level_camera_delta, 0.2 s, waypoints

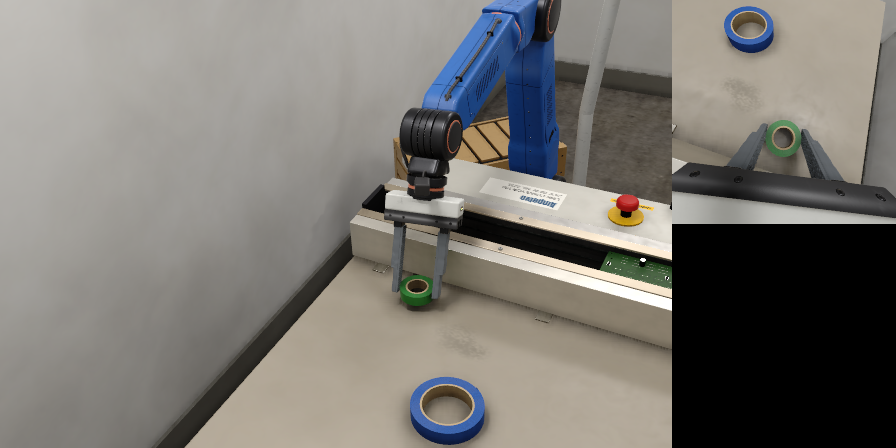R 63 919 1081, -15 90 -40, -94 -1 34, 61. Camera 955, -5 58 81, 100 9 0

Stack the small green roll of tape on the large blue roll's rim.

R498474464499498500490
